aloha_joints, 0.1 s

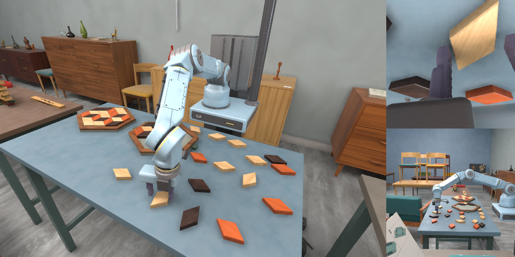R joints -2 68 22 56 -43 71 -13, 731 126 30, 0 0 -100, 27 -96 0, 51. Torso joints 538. Base. Camera 1046 361 469, -78 -40 -49, -47 88 2
[-0.027, 1.182, 0.389, 0.970, -0.758, 1.241, -0.223, 0.71, 0.538, 0.000, 0.000, 0.000]

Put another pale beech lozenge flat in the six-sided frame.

[-0.028, 1.189, 0.388, 0.968, -0.757, 1.235, -0.222, 0.16, 0.538, 0.000, 0.000, 0.000]
